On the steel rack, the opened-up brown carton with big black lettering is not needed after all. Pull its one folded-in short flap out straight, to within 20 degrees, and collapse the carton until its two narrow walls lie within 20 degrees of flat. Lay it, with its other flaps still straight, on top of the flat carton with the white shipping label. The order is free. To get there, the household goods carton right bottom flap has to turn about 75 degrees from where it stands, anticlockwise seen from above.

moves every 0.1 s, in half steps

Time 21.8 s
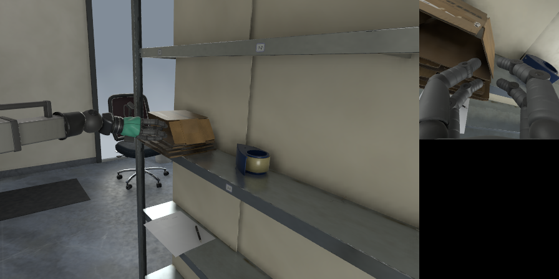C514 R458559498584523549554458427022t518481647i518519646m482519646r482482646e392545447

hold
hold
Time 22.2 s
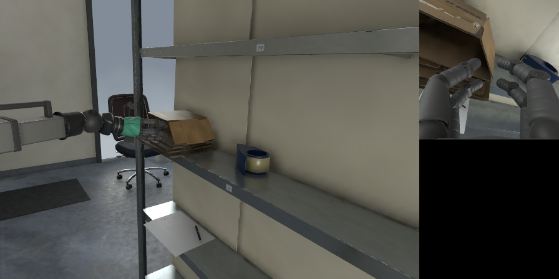C514 R458559498584523549554458427022t518481647i518519646m482519646r482482646e392545447

hold
hold
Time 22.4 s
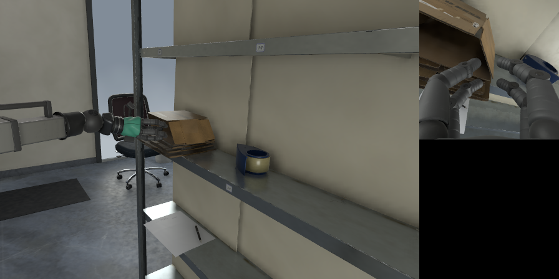C514 R458559498584523549554458427022t518481647i518519646m482519646r482482646e392545447

R500498500
R500490500e500490500
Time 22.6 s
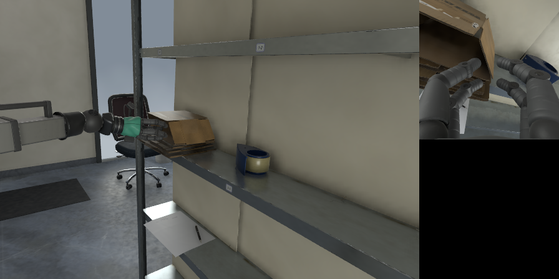C514 R458559498584523549554458427022t518481647i518519646m482519646r482482646e392545447

R500476500e500476500
R500462500e500462500
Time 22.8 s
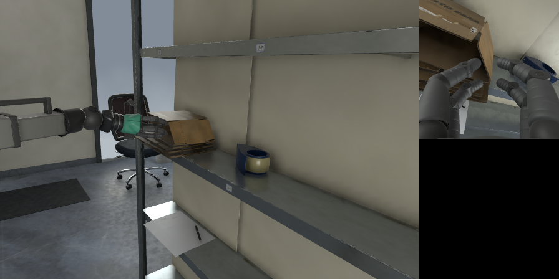C514 R458556498584523549554458427022t518481647i518519646m482519646r482482646e392543447

R500450500e500458500
R500440500e497456499
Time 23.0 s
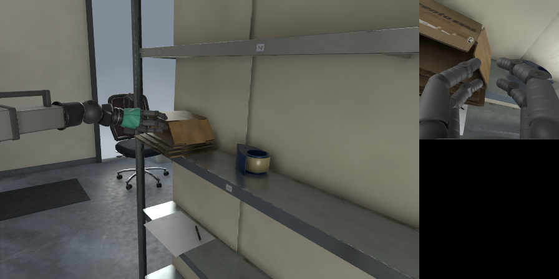C514 R458550498584522549554458427022t518481647i518519646m482519646r482482646e392538447

R500444500e500456500
R500450500e500456500
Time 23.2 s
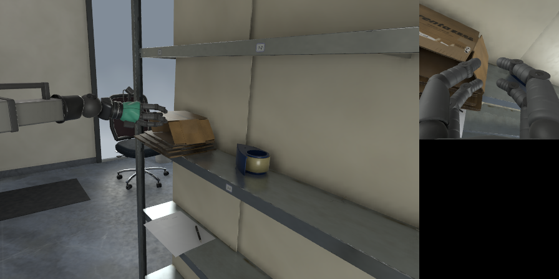C514 R458545498584521549553458427022t518481647i518519646m482519646r482482646e392533447

R500450500e500456500
R500450500e500456500
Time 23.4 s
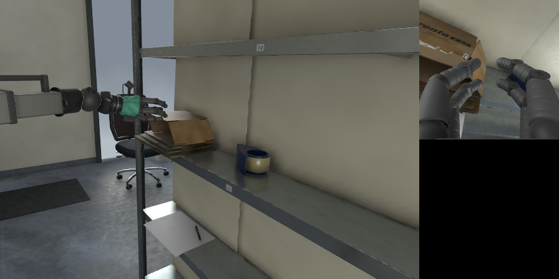C514 R458539498584521549553458427022t518481647i518519646m482519646r482482646e392528447

R500452500e500456500
R500458500e501456502
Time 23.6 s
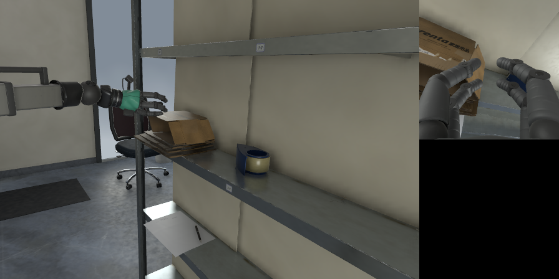C514 R458535498584521549553458427022t518481647i518519646m482519646r482482646e392523447

R500468500e503460501
R500482500
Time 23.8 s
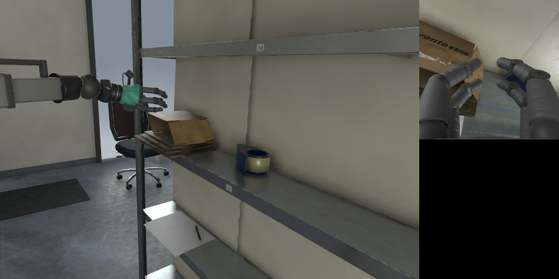C514 R458532498584523549554458427022t518481647i518519646m482519646r482482646e392518447

hold
hold
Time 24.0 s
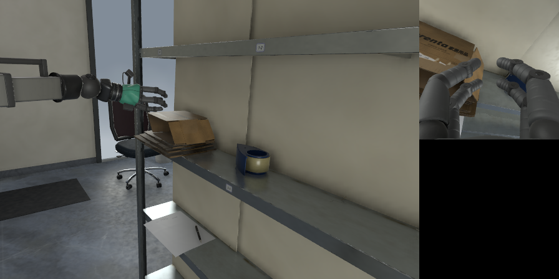C514 R458532498584523549554458427022t518481647i518519646m482519646r482482646e392518447

hold
R500500500
R501500502t500499500i500501500r500499500
R510500515506498504500
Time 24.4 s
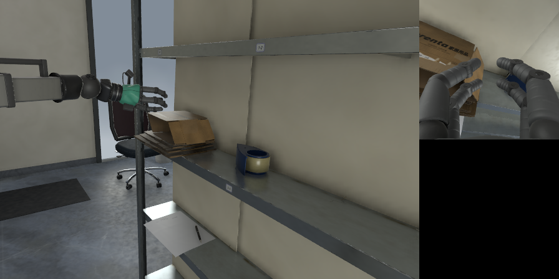C514 R458532498584523549554458427022t518481647i518519646m482519646r482481646e392518447

R523502532512494508500t500498500i500502500m500502500r500498500
R536506548517490515500
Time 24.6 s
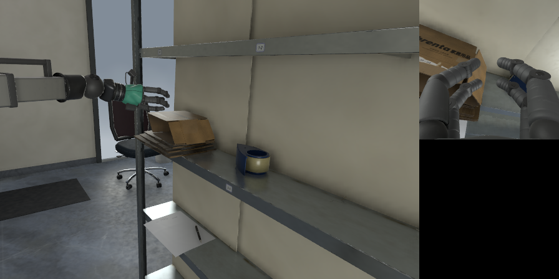C514 R460532502582523552557463427024t518480647i518520646m482519646r482481646e395518449

R544510560521488520500t500498500i500502500m500503500r500497500
R545512568522488523500r500498500
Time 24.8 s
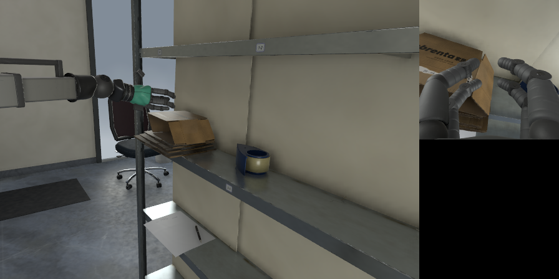C514 R465533508578525557562473427026t518479647i518521646m482521646r482480646e402518453

R545516570519488527500t500498500i500502500m500502500r500498500
R541524574516490530500
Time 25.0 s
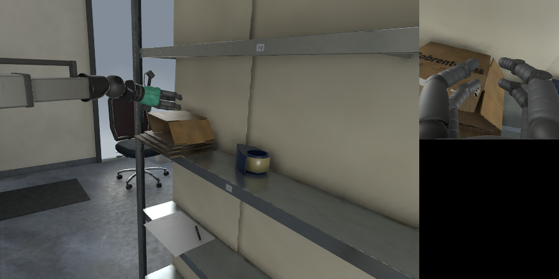C514 R470535516573528563568485428028t518478647i518522646m482522646r482478646e410518458

R534530579510490530500r500499500
R516534567500494526500
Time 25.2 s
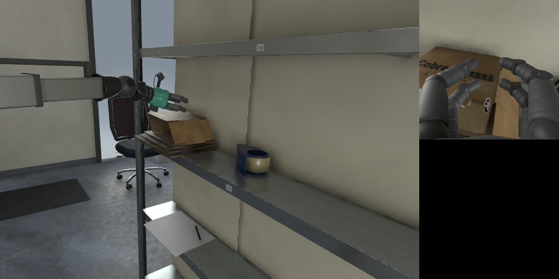C514 R473538525567533566571496430030t518477647i518523646m482523647r482478646e417518464

R499538550491498521500
R487540538488498518500
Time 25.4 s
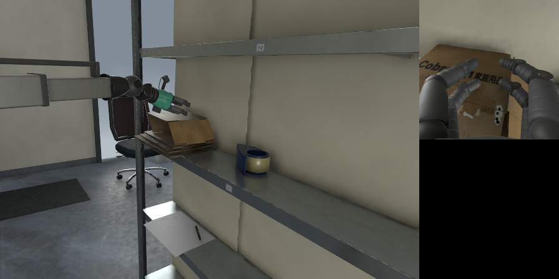C514 R473542531564540566572500431030t518477647i518523646m482523647r482477646e419518470

R487540531485500517500
R487540527483500516500
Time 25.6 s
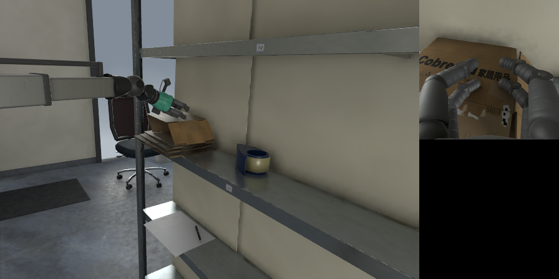C514 R472547534561547564572500431030t518477647i518523646m482523646r482477646e420518475

R487540527483500516500
R492540523483500516500
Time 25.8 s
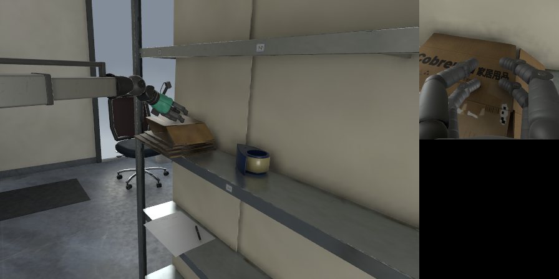C514 R470551537558555560572500431030t518477647i518523646m482523646r482477646e420518480

R495538519483500517500
R497534514484500515500
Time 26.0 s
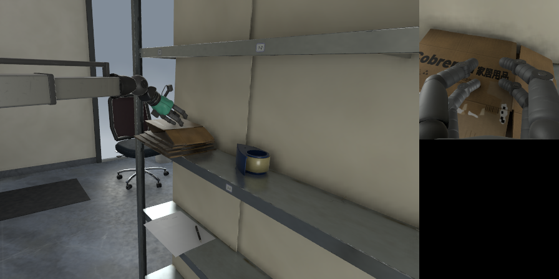C514 R470556539554562557572500431030t518477647i518523646m482523646r482477646e422518484

R499530509486500514500
R499524507489500511500
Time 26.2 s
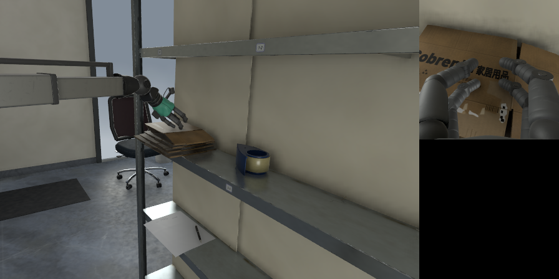C514 R469559540551567553572500431030t518477647i518523646m482523646r482477646e424518487

R500516504490500508500
R501510502
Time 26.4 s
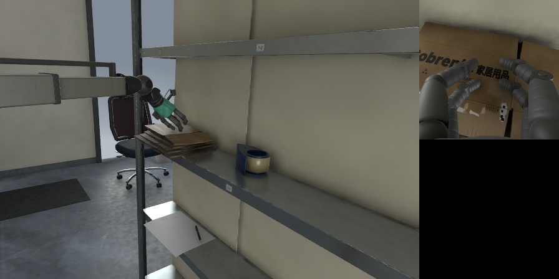C514 R469561541549571551572500431030t518477647i518523646m482523646r482477646e425518489

hold
hold
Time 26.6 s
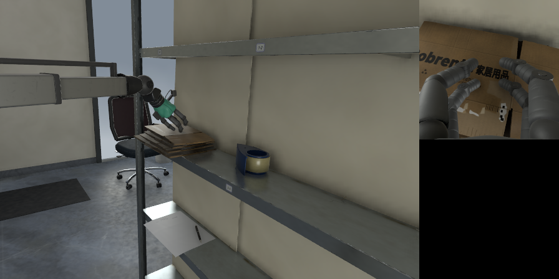C514 R469562541549571550572500431030t518477647i518523646m482523646r482477646e425518489

hold
R497492497505500496500t500493500i500507500m500507500r500493500
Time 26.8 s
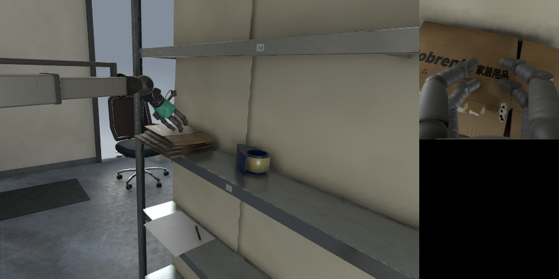C514 R469562541549571550572500431030t518477647i518523646m482523646r482477646e425518489

R488482492510500492500t500496500i500504500m500504500r500496500
R468472474513500488500t500489500i500512500m500512500r500488500
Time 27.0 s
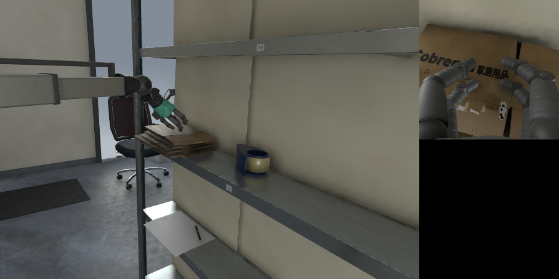C514 R468560540551568553572500431038t518473647i518527646m482527647r482474647e423518487

R451468457514500486500t500497500i500503500m500503500r500497500
R436472442513500488500t500490500i500510500m500510500r500490500
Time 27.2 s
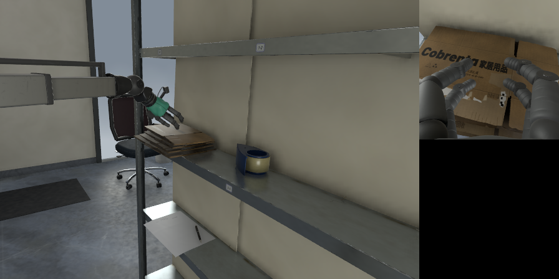C514 R463556536554563556572500431047t518468647i518531647m482531647r482469647e416518480

R430480433508500493500t500497500i500503500m500503500r500497500
R427488430505500496500t500489500i500511500m500511500r500489500
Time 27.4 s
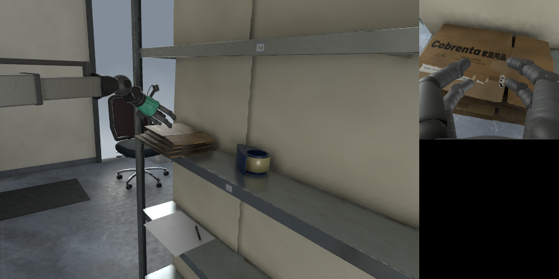C514 R455554528556559558572500431054t518464647i518534647m482535647r482466647e407518472

R425492431503500497500t500497500i500504500m500504500r500496500
R425496431t500490500i500511500m500511500r500489500
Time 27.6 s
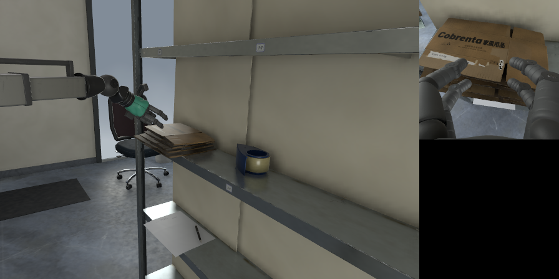C514 R447553521557557559572500431063t518460647i518539647m482539647r482461647e399518463

R428498434t500497500i500504500m500504500r500496500
R443498445500500500500t500490500i500511500m500511500r500489500
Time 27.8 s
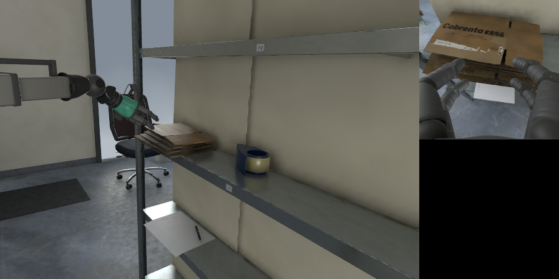C514 R439553513557557559572500431071t518456647i518543647m482543647r482457647e391518455

R461500462t500484500i500516500m500516500r500484500
R480500482t500478500i500524500m500524500r500476500
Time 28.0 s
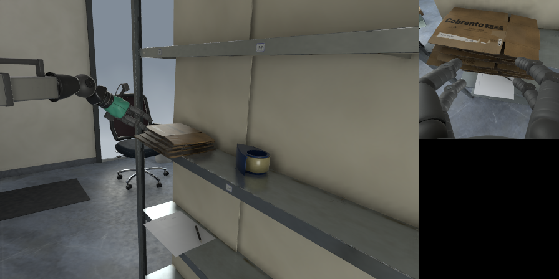C514 R434553509557557559572500431083t518450647i518549647m482549647r482451647e387518451

R494500496t500478500i500525499m500525499r500475499
Rt500487500i500517499m500517499r500483499
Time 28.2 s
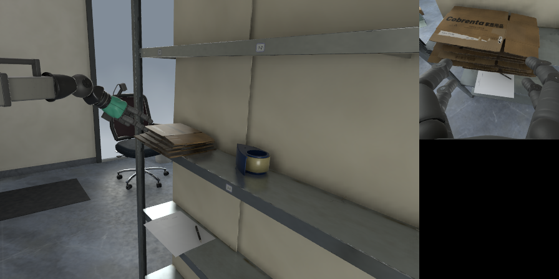C514 R434553508557557559572500431115t518435647i518566647m482566647r482435647e386518450

R500500500t500492499
Rt500495499
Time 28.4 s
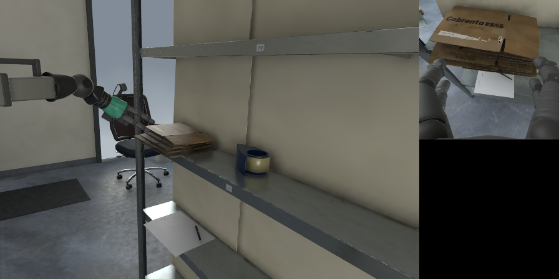C514 R434553508557557559572500431126t518429647i518574646m482574646r482426646e386518450

R500500500t500497499
Rt500499500
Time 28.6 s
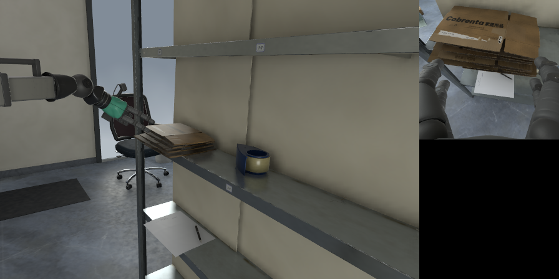C514 R434553508557557559572500431126t518425646i518574646m482574646r482426646e386518450

hold
hold
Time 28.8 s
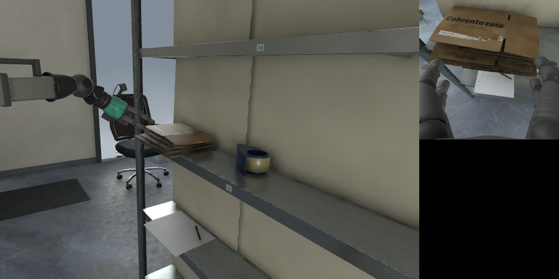C514 R434553508557557559572500431126t518426647i518574646m482574646r482426646e386518450

hold
hold
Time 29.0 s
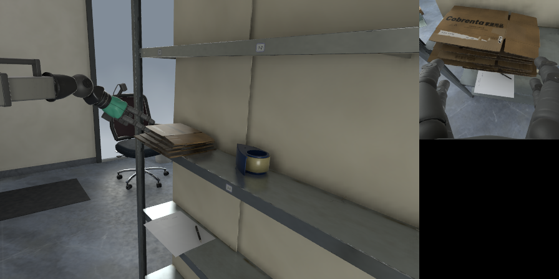C514 R434553508557557559572500431126t518426647i518574646m482574646r482426646e386518450

hold
hold
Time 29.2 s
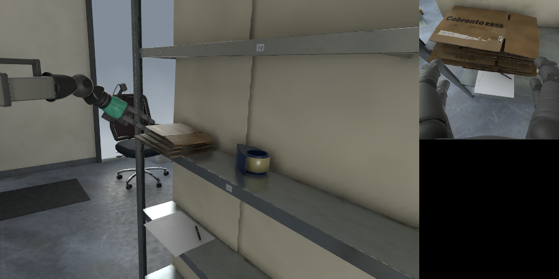C514 R434553508557557559572500431126t518426647i518574646m482574646r482426646e386518450

hold
hold
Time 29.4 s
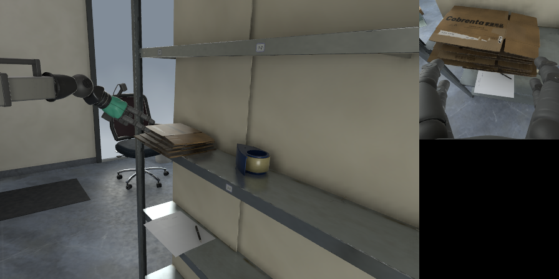C514 R434553508557557559572500431126t518426647i518574646m482574646r482426646e386518450

done
